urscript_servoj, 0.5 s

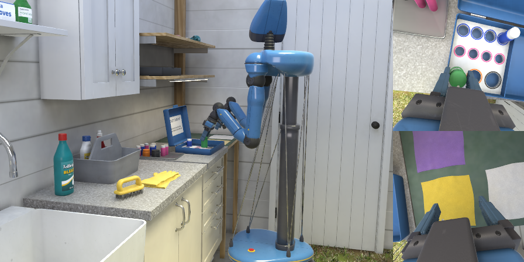R joints 43 10 119 18 -109 -33, 449 -465 112, 44 0 -90, 0 -100 0, 94. L joints -26 -4 135 -10 -107 19, 425 87 106, 43 -2 -90, -5 -100 0, 41. Torso joints 696. Base. Camera -253 2765 538, 26 -96 -14, -96 -26 1
servoj([0.7427, 0.1778, 2.0820, 0.3190, -1.9032, -0.5826]) # right
rq_move(0) # right
servoj([-0.4602, -0.0618, 2.3527, -0.1822, -1.8730, 0.3236]) # left
rq_move(145) # left
set_torso([0.696])
set_base([0.000, 0.000, 0.0000])

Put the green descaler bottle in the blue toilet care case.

servoj([-0.4606, -0.0913, 2.3239, -0.1780, -1.8148, 0.3345]) # left
rq_move(161) # left
set_base([0.000, 0.000, 0.0002])
